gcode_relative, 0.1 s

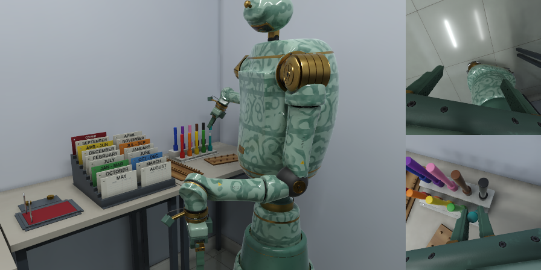R 119 -704 967, 43 -24 -87, -49 -87 0, 17. L 355 247 775, 0 0 -100, 0 -100 0, 110. Base. Camera 474 1032 1321, -17 -96 -23, -98 18 -1

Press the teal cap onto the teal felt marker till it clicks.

T1 G91 G1 X0.6 Y0.3 Z-3.2 A0.0 B0.0 C0.0 S0.0
